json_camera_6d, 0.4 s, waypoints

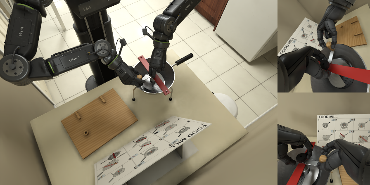R 7 -63 798, 64 16 75, 32 84 -45, 28, tips 12 19 104, 20 60 106, 5 60 105, -9 34 55, -18 33 50. L 66 -96 820, 2 45 89, 26 -87 43, 30, tips 11 -18 105, 20 -61 106, 5 -60 106, -9 -35 48, -18 -35 43. Base. Camera 857, -1 -47 -88
{"right": {"position": [0.007, -0.063, 0.798], "rotation": [0.700, -0.525, -0.484, 0.315, 0.836, -0.450], "gripper": 0.028, "thumb": [0.012, 0.019, 0.104], "index": [0.020, 0.060, 0.106], "middle": [0.005, 0.060, 0.105], "ring": [-0.009, 0.034, 0.055], "little": [-0.018, 0.033, 0.050]}, "left": {"position": [0.066, -0.096, 0.820], "rotation": [-0.965, -0.223, 0.137, 0.261, -0.866, 0.428], "gripper": 0.030, "thumb": [0.011, -0.018, 0.105], "index": [0.020, -0.061, 0.106], "middle": [0.005, -0.060, 0.106], "ring": [-0.009, -0.035, 0.048], "little": [-0.018, -0.035, 0.043]}, "base": [0.000, 0.000, 0.000]}

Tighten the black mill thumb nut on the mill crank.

{"right": {"position": [0.007, -0.063, 0.799], "rotation": [0.696, -0.534, -0.480, 0.327, 0.831, -0.450], "gripper": 0.028, "thumb": [0.013, 0.019, 0.105], "index": [0.020, 0.060, 0.106], "middle": [0.005, 0.060, 0.105], "ring": [-0.009, 0.034, 0.054], "little": [-0.018, 0.033, 0.050]}, "left": {"position": [0.065, -0.095, 0.816], "rotation": [-0.968, 0.227, -0.108, -0.251, -0.852, 0.459], "gripper": 0.030, "thumb": [0.012, -0.018, 0.105], "index": [0.020, -0.060, 0.105], "middle": [0.006, -0.060, 0.106], "ring": [-0.009, -0.034, 0.054], "little": [-0.018, -0.033, 0.049]}, "base": [0.000, 0.000, 0.000]}
